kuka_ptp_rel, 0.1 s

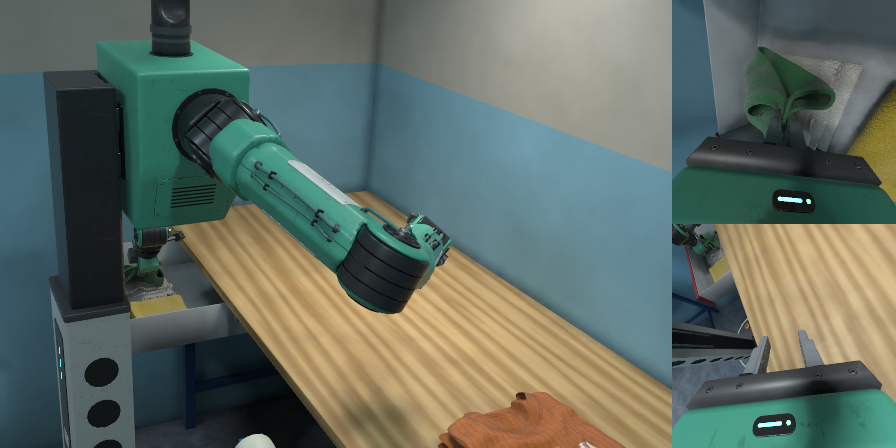R joints 40 78 -66 125 101 -50 -38, 396 -252 1006, 0 63 -77, 94 -27 -22, 42. L joints 26 72 -114 111 7 -75 92, 117 545 739, 0 61 -79, -1 -79 -61, 8. Torso joints 780. Base. Camera -367 -1408 1696, 46 81 -37, 88 -47 6

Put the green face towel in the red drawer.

L: PTP_REL {A1 -0.45, A2 -1.73, A3 0.15, A4 -0.94, A5 0.46, A6 -2.09, A7 0.48}
L: GRIP(4.0)
